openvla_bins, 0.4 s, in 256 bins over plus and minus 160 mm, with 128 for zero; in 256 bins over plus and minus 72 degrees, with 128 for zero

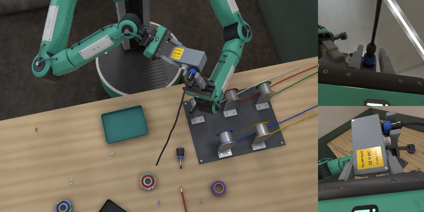R 76 -171 1244, 85 49 22, -42 86 -28, 60. L 111 -103 1195, -38 -46 -80, 83 23 -52, 34. Base. Camera 1519, 2 -36 -93

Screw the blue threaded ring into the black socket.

128 128 128 128 128 128 115 128 128 128 126 131 127 95 128 128 128
